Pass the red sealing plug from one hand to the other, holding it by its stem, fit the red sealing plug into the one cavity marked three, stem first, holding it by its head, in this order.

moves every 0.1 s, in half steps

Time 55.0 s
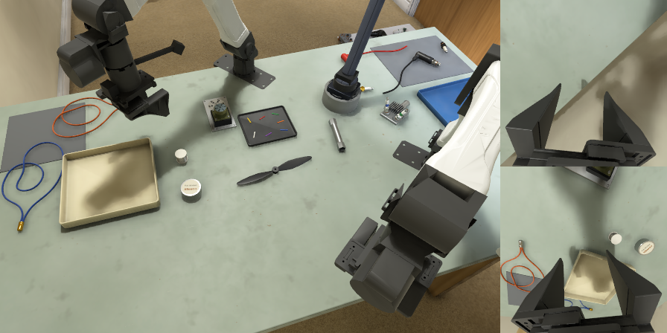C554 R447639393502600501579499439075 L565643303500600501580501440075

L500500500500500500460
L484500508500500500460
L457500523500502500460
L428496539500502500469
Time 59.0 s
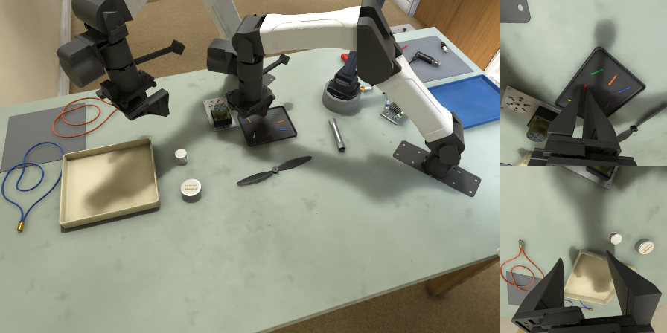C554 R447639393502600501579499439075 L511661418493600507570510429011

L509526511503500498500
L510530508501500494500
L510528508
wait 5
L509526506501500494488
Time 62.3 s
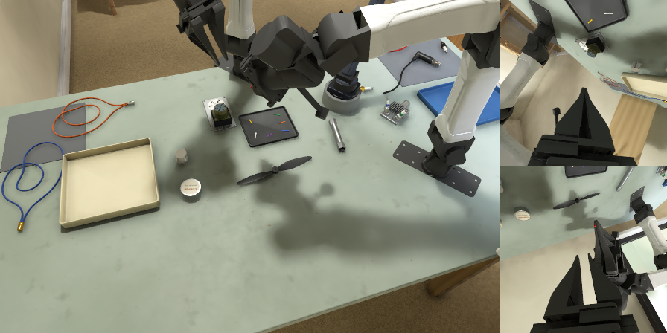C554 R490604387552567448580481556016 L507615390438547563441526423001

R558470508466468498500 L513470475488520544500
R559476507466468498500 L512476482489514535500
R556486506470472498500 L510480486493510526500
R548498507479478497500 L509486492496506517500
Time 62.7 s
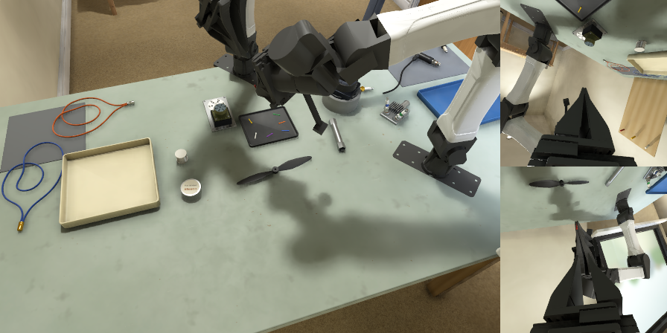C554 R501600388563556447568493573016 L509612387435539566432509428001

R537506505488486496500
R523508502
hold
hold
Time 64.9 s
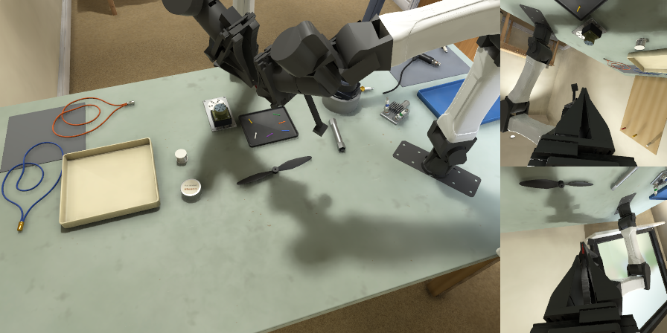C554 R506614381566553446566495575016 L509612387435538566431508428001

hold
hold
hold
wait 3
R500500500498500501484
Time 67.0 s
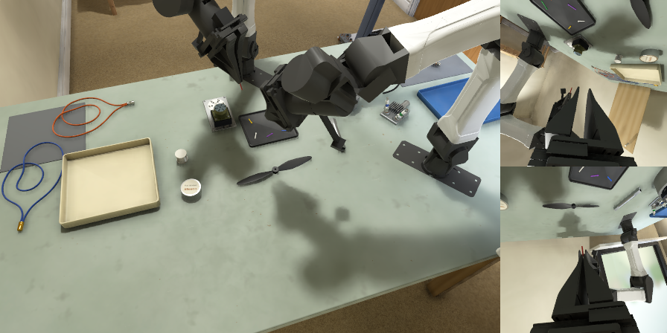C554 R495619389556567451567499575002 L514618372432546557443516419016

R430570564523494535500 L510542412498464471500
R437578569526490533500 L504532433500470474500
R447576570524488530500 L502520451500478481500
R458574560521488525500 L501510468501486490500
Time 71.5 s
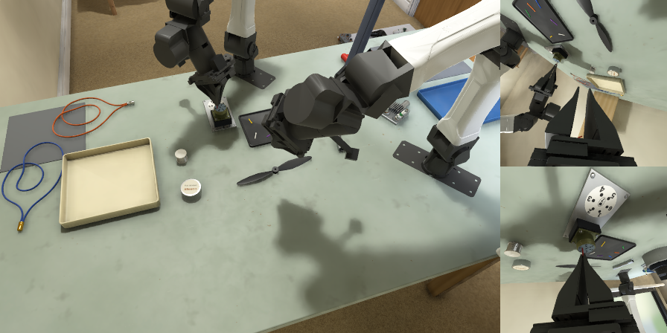C554 R482650406541588474555499583002 L516624361431556545461523411016

R499510498
R499510498494500499500
R501510497
R501512497
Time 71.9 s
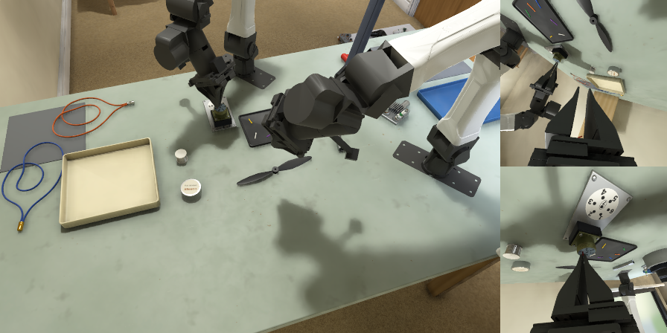C554 R482652406541587473555500583002 L516624361431556545461523411016

R500514507503500501500
R502518518508500502500
R502522525513500501500
R501526531516500502500
R501526531
hold
R504520524512500500500
R503514519509500499500
R503512515507500500500
R503510512506500501500
hold
R501510513
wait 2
R501510513506500501515
hold
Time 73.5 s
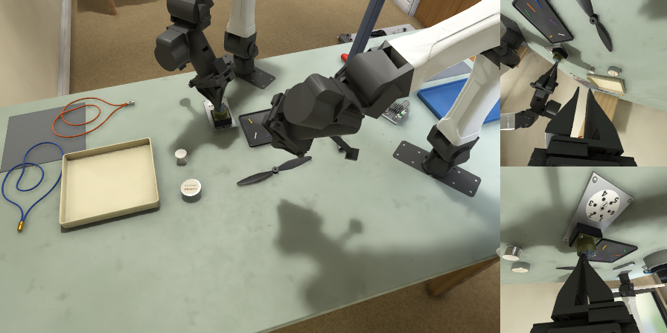C554 R482653406541587473555500583004 L516624361431556545461523411016

hold
hold
R493498500500500504522
R488476493499500506500
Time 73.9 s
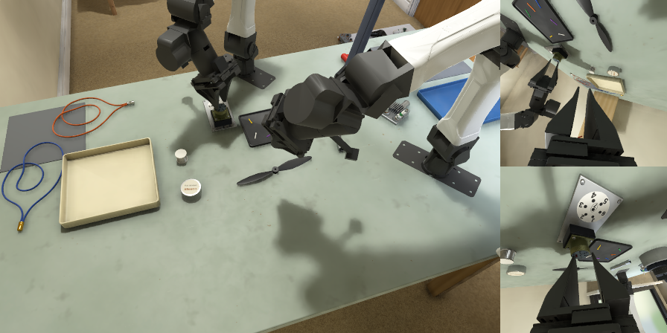C554 R484652409544587477555494583039 L516624361431556545461523411016

R473456472490498511500
R470442472
R471442478498498504500
R469448482500500500500
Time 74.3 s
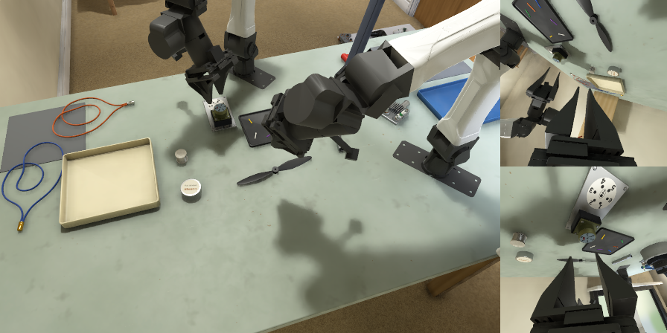C554 R480643405541587473555500584039 L516624361431556545461523411016

R468456483
R466466484
R468476487
R475486490501500497500
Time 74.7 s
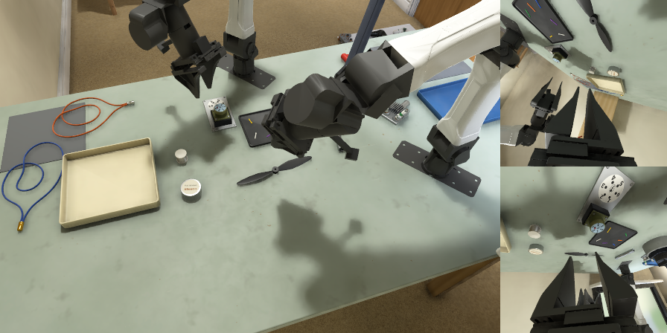C554 R474636402541587473555500584039 L516624361431556545461523411016

R484492494
hold
hold
hold
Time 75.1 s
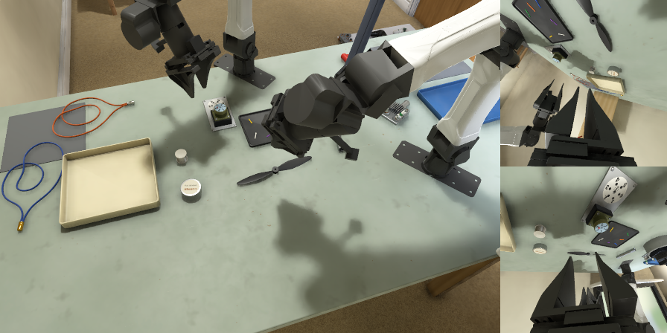C554 R472636401541587473555499583039 L516624361431556545461523411016

hold
hold
hold
hold
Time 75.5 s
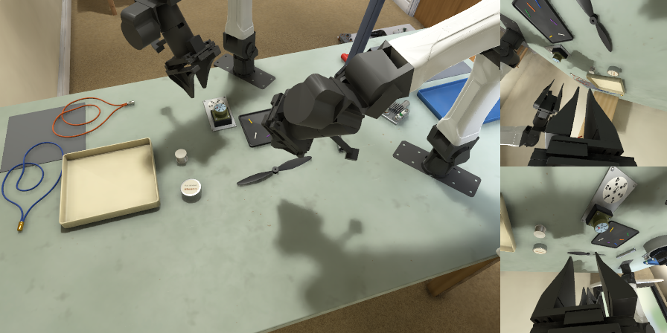C554 R472636401541587473555499583039 L516624361431556545461523411016

hold
hold
hold
hold
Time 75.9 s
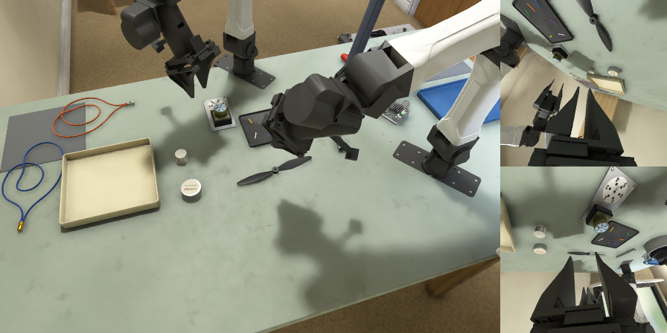C554 R472636401541587473555499583039 L516624361431556545461523411016

done
